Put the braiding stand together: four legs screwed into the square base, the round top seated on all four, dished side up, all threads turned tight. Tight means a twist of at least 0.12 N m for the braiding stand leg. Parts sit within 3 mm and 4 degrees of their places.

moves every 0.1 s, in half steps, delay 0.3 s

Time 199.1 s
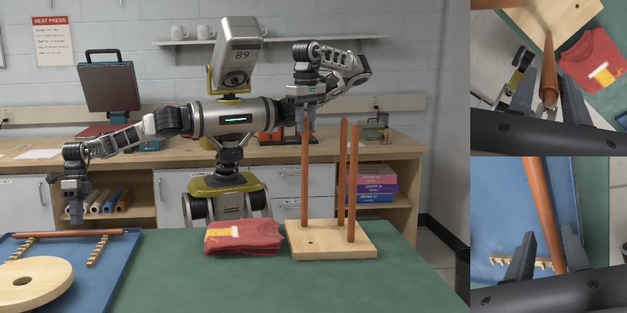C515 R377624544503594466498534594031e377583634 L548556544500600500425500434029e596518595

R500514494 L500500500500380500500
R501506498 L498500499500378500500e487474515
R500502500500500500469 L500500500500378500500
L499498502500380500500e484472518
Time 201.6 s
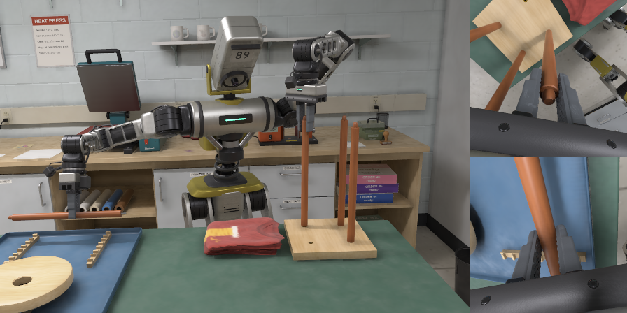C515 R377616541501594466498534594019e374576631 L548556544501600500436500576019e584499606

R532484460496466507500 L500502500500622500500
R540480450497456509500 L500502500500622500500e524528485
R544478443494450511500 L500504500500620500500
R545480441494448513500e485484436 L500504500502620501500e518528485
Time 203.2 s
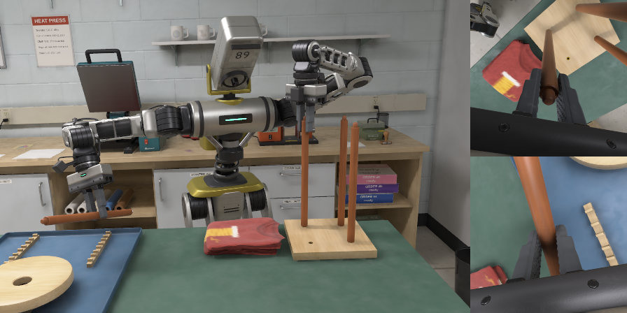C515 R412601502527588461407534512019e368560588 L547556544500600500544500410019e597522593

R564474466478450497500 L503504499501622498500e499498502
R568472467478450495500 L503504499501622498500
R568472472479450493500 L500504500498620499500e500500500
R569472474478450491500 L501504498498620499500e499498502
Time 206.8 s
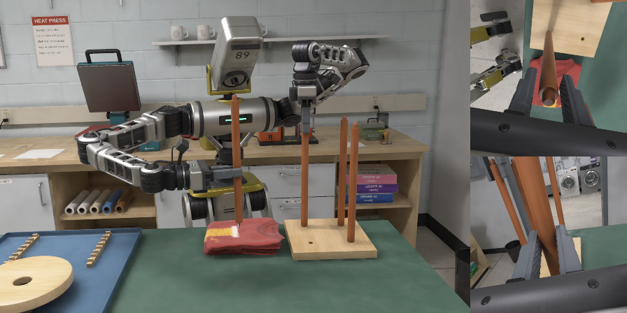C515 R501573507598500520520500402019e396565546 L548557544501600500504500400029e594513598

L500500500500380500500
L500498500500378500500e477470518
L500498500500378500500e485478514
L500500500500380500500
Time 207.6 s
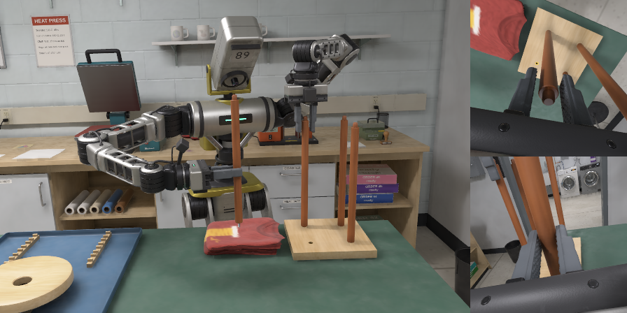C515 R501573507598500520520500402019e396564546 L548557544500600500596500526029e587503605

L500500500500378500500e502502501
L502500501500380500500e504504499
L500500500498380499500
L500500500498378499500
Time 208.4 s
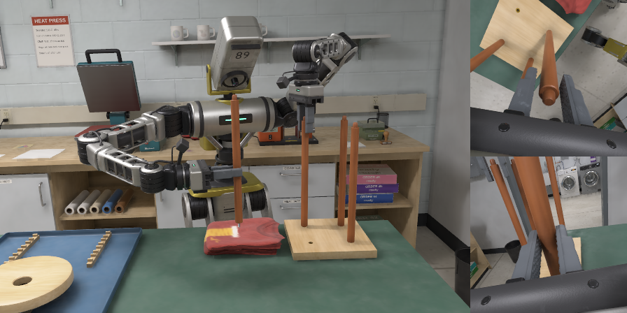C515 R501573507598500520520500402019e396564546 L548557544500600500445500583019e585500606

hold
L500500500500500500500
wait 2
L500500500500550500500
L500500500500600500500e521522486
L501502498500620500500
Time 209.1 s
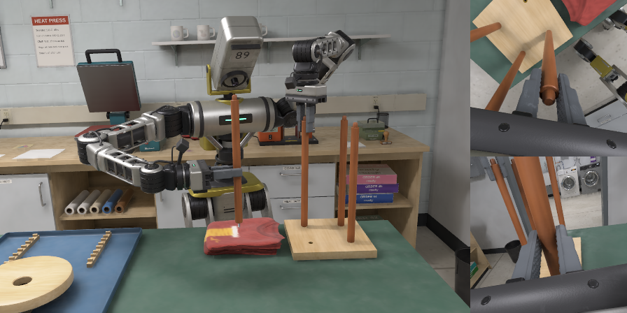C515 R501573507598500520520500402019e396565546 L548557544500600500436500577019e584499606

L500502500500620500500
L500502500500620500500e522528484
L500502500500620500500
L500502500500622500500e516528484
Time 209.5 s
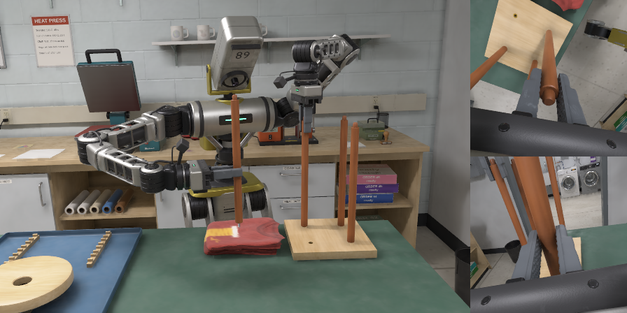C515 R501573507598500520520500402019e396564546 L548557544500600500488500599019e588503604

L500502500502622501500
L500502500500620500500e513526485
L500502500500620500500
R500500500 L500502500500622500500e509524484
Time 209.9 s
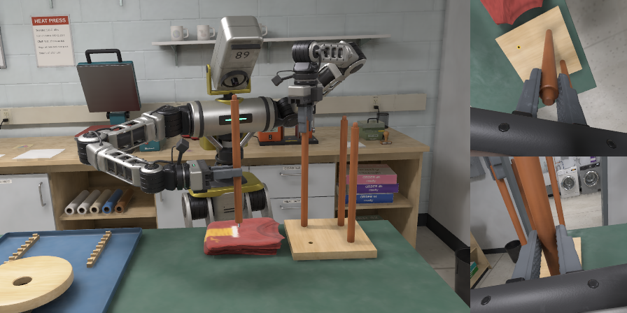C515 R501573507598500520520500402019e396565546 L548557544500600500578500563019e593511600

L500502500500622500500
L500502500501620498500
L502502501501620498500e506522487
L502502501500620500500
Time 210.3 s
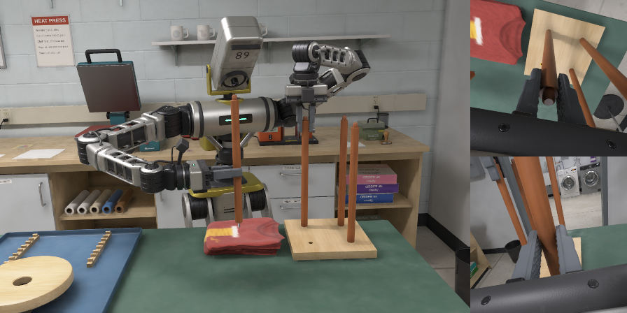C515 R501573507598500520520500402019e396565546 L548557544500600500599500489019e595515597

L502502501501622498500e504520487
L502502501501622498500
L502502501501620498500e501504498
L502502501500620500500e500500500
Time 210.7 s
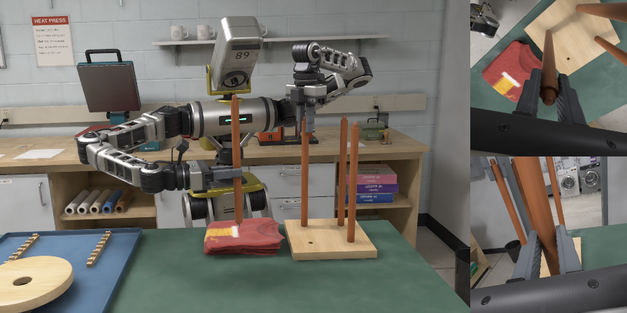C515 R501573507598500520520500402019e396565546 L547557544500600500554500416019e596521594

L502502501500622500500e499496502
L501502498501622498500e501502498
L501502498500620500500e499498502
L503502499500620500500e500500500
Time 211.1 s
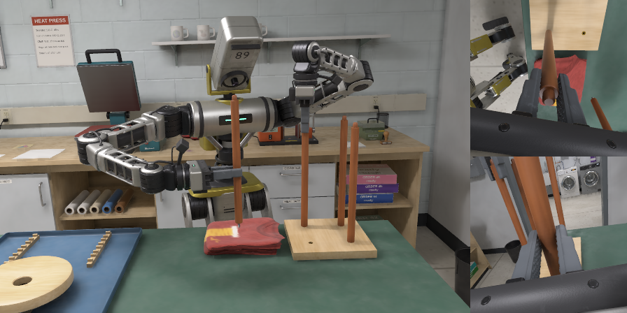C515 R501573507598500520520500402019e396564546 L547557544500600500457500410019e597523593

L500502500500622500500e500500500
L501502498500622500500e500502500
L501502498500612500510
L500502500498570499500
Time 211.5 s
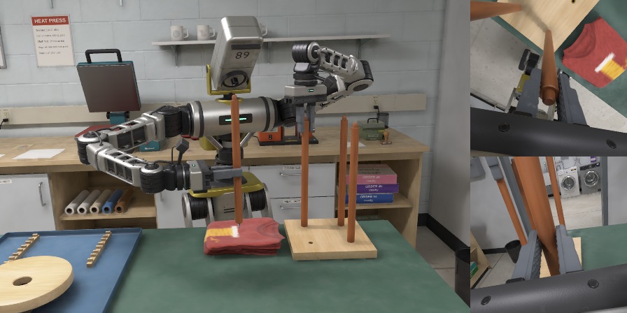C515 R501573507598500520520500402019e396565546 L548557544500600500406500466019e597523593

L500500500500526500500
hold
L500500500500500500500
hold
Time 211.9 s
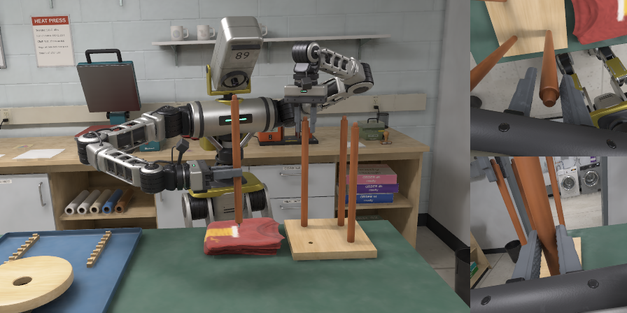C515 R501573507598500520520500402019e396565546 L548557544500600500408500539029e597524592

L500500500
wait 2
L500500500500450500500e498486508
L500500500500400500500
L500498500500380500500e495474515
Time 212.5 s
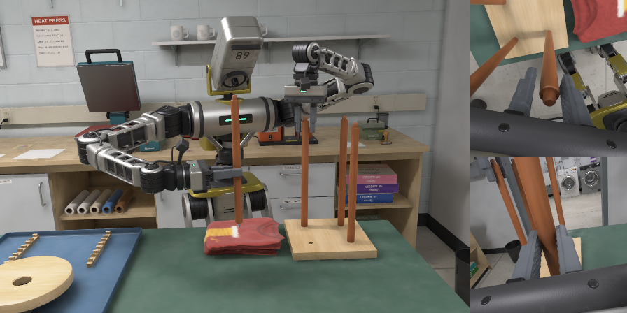C515 R501573507598500520520500402019e396565546 L548557544500600500409500541029e597524592

L500500500500380500500
L500500500500380500500e495476515
L500500500500380500500
L500498500500380500500e493476515
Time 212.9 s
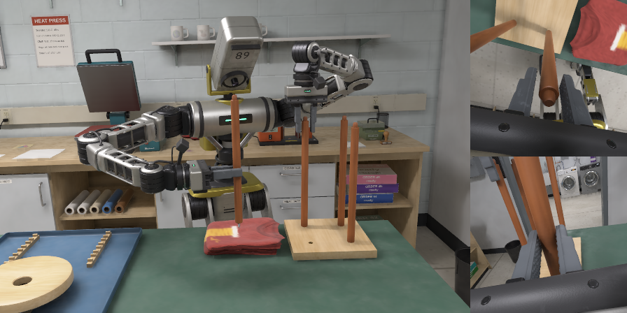C515 R501573507598500520520500402019e396565546 L548557544500600500401500484029e596521594

L500500500500378500500
L500500500500378500500e488472517
L499500502500380500500
L500498500500380500500e486472517
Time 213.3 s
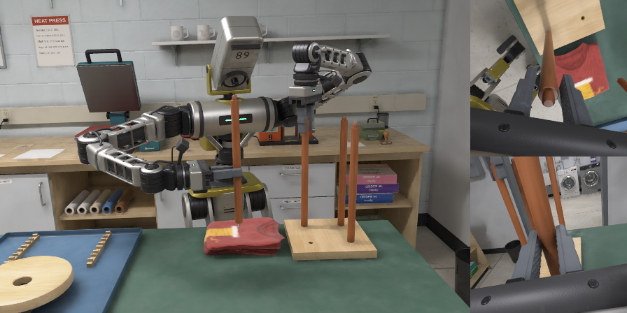C515 R501573507598500520520500402019e396565546 L548557544500600500450500413029e595516597

L500500500500380500500
L500500500500378500500e482472515
L500500500500378500500
L500498500500380500500e477470518
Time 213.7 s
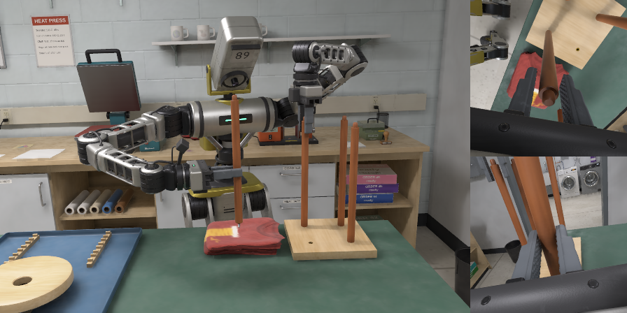C515 R501573507598500520520500402019e396565546 L548557544500600500547500412029e592509601

L500500500500380500500e483478513
L500500500500380500500e491488508
L500500500500380500500e499498502
L500500500500378500500e502502501
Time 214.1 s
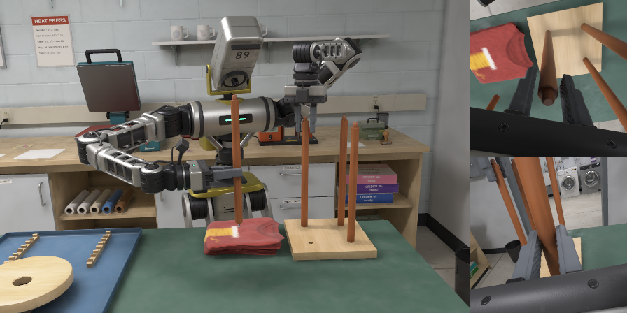C515 R501573507598500520520500402019e396565546 L548557544500600500596500471029e588504604

L500500500500378500500e500500500
L500500500500380500500e502500501
L500500500498380499500e502502501
L500500500500378500500e504504499
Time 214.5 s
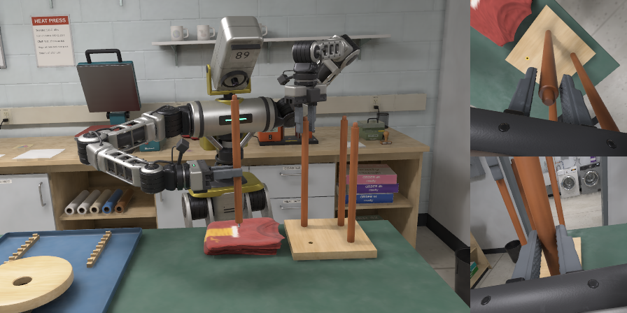C515 R501573507598500520520500402019e396565546 L548557544500600500575500566029e587503604

L500500500500378500500
L500500500500380500500
L500500500500388500471
L500500500500428500500
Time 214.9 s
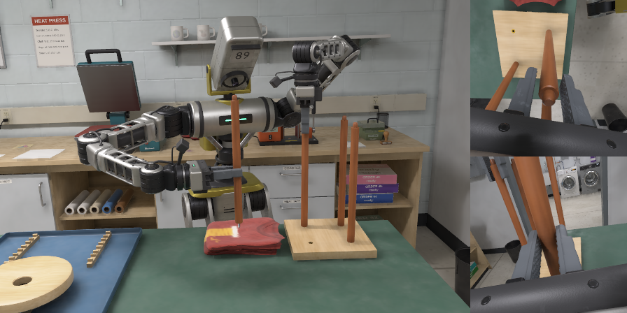C515 R501573507598500520520500402019e396564546 L548557544500600500496500600029e587503604

hold
hold
hold
hold
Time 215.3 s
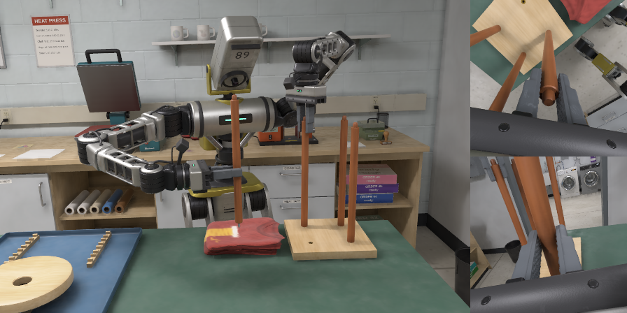C515 R501573507598500520520500402019e396565546 L548557544500600500437500578019e584500606

L500500500500550500500
L500500500500600500500e523522489
L500502500500618500500
L500502500500620500500e524528485
L500502500500622500500
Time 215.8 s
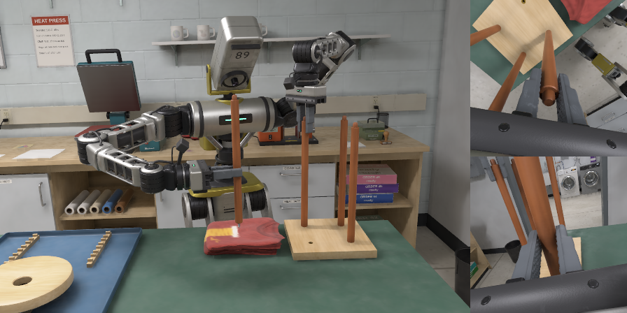C515 R501573507598500520520500402019e396565546 L548557544500600500447500585019e585501606

L500502500500620500500e520528485
L500502500500620500500
L500502500500622500500e516528484
L500502500500622500500
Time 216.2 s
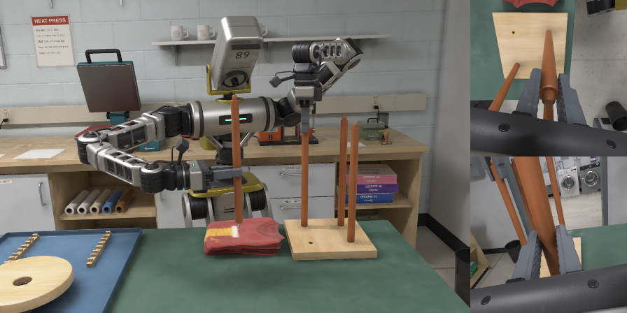C515 R501573507598500520520500402019e396565546 L548557544501600500543500590019e591508601

L500502500500620500500e511526485
L500502500502620501500
L500502500500620500500e509524486
L502502501501622498500
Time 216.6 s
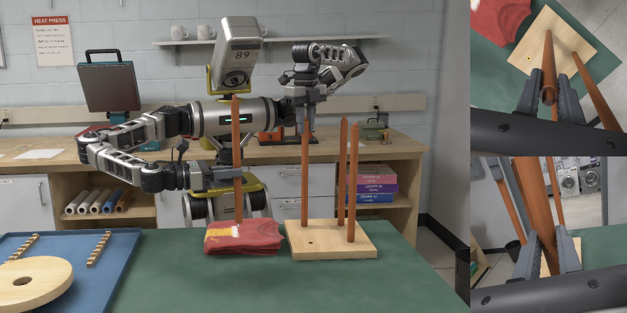C515 R501573507598500520520500402019e396565546 L548557544500600499597500523019e594514598

L500502500501622498500e507522485
L502502501501620498500
L502502501501620498500e504520487
L502502501501622498500
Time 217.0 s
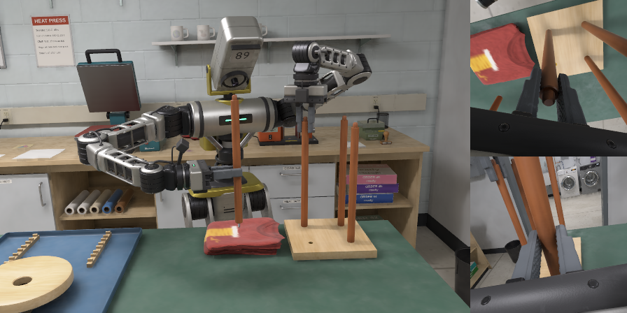C515 R501573507598500520520500402019e396564546 L548557544500600500578500438019e596519595

L500502500501622498500e499506496
L500502500501620498500e498500499
L500502500500620500500e499494504
L503502499500622500500e500500500
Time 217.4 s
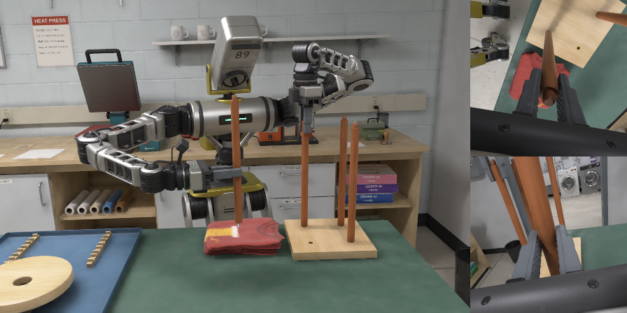C515 R501573507598500520520500402019e396564546 L548557544500600500512500401019e597523593

L500504500500622500500e500500500
L500504500500620500500e501502498
L500504500500620500500e500498500
L501504498500622500500e500500500
